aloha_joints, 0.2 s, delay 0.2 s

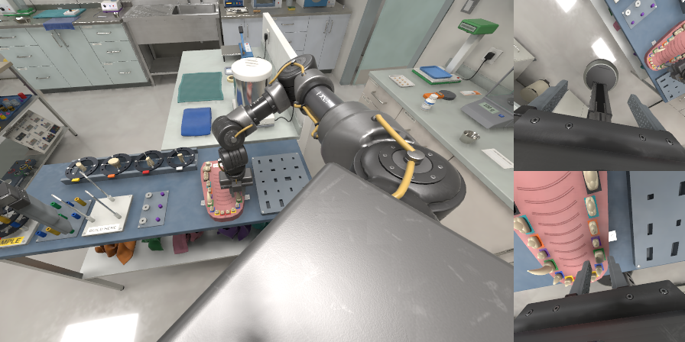R joints 83 43 -113 114 -66 -16 16, 426 -292 80, 0 0 -100, -62 -79 -1, 30. L joints 138 20 -100 125 -67 40 -160, 371 112 462, 0 0 -100, 0 -100 0, 110. Torso joints 911. Base. Head -47 52. Camera 102 -55 716, 43 -45 -78, -73 -69 0
[2.406, 0.342, -1.747, 2.190, -1.166, 0.698, -2.787, 1.00, 1.445, 0.749, -1.974, 1.984, -1.146, -0.277, 0.286, 0.27, 0.911, 0.000, 0.000, 0.000, -0.813, 0.901]

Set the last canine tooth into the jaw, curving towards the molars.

[2.408, 0.340, -1.745, 2.187, -1.167, 0.702, -2.787, 1.00, 1.639, 0.896, -1.987, 2.212, -1.250, -0.179, 0.369, 0.37, 0.910, 0.000, 0.000, 0.000, -0.813, 0.901]
